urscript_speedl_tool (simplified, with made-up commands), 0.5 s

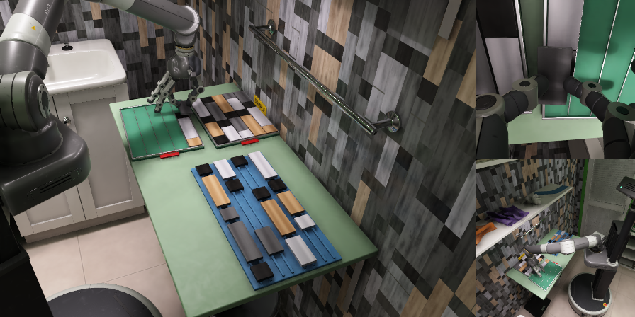R -166 755 1280, -7 100 -4, -94 -8 -34, 17, tips 0 -21 176, 30 95 176, 0 20 178, -30 107 171. Base. Camera 818, 2 62 79, 100 -3 0

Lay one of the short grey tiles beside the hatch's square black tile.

speedl(in_tool([-0.092, 0.020, 0.010, -0.02, -0.01, 0.02]), a=5)
rq_move(251)
set_thumb([0.000, 0.000, 0.000])
set_index([0.000, 0.000, 0.000])
set_middle([0.000, 0.000, 0.000])
set_ring([0.000, 0.000, 0.000])
set_base([0.000, 0.000, 0.000])
